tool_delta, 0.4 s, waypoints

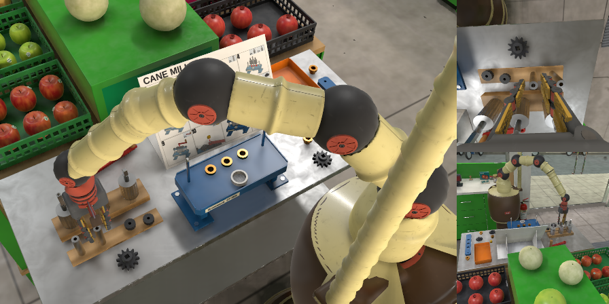R -308 1144 601, 0 100 0, -85 0 -53, 38. Base. Camera 1233, 3 80 60, 100 -3 0

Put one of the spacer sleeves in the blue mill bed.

R501500509500500500462 B500500500
